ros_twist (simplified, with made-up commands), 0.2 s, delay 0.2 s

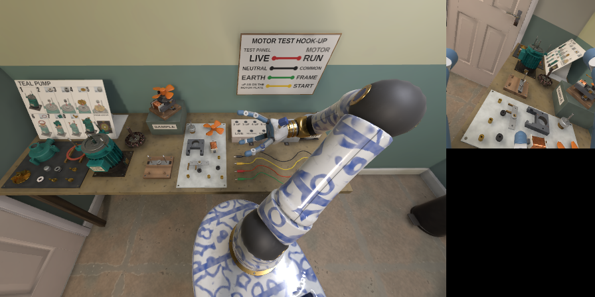R 364 -88 1078, 24 97 -9, 96 -25 -12, 142, tips 0 -82 147, 71 41 147, -71 41 147. Camera 9 125 1549, 56 -21 -80, -36 -93 0

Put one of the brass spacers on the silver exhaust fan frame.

twist: {linear: {x: 0.002, y: 0.020, z: -0.022}, angular: {x: -0.14, y: 0.01, z: 0.04}}
gripper: {position: 0.129}
thumb: {thumb_x: 0.000, thumb_y: 0.060, thumb_z: 0.000}
index: {index_x: -0.050, index_y: -0.030, index_z: 0.000}
middle: {middle_x: 0.050, middle_y: -0.030, middle_z: 0.000}
